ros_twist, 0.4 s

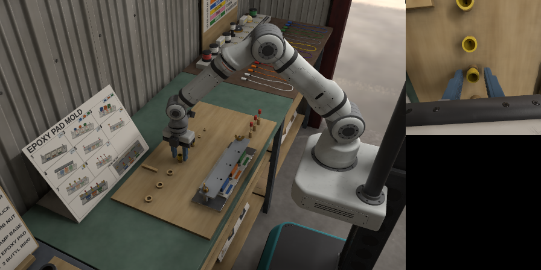R 599 195 42, -1 0 -100, -100 5 1, 35. Base. Camera 96 1122 986, 31 -71 -63, -92 -40 0

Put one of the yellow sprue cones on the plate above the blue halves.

twist: {linear: {x: 0.000, y: 0.001, z: -0.001}, angular: {x: 0.00, y: 0.00, z: 0.00}}
gripper: {position: 0.016}
cmd_vel: {linear: {x: 0.000, y: 0.000}, angular: {z: 0.000}}
